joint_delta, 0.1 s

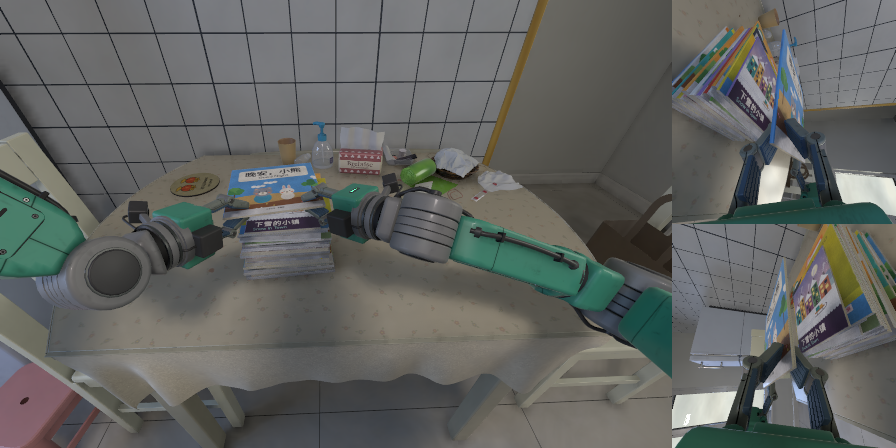R joints 54 37 121 128 -163 -57 141, 541 -63 129, 79 56 -25, -21 -14 -97, 5. L joints 135 11 28 127 -16 54 69, 541 56 128, 78 -57 -26, 22 -13 97, 6. Torso joints 243. Base. Camera 128 -19 400, 77 -17 -61, -21 -98 0

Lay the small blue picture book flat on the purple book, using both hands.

R369457588482477519392495 L438483493476483538491494
